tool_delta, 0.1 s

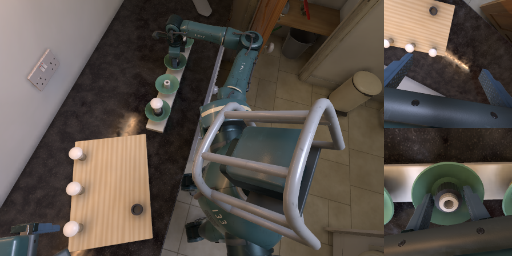R -25 823 697, 1 100 2, 3 -2 100, 50. L -212 428 -79, 0 100 0, 13 0 -99, 110. Base. Camera 903, 6 92 39, 100 -7 0

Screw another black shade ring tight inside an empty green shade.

R500500500501500441500 L500500500 B500500500
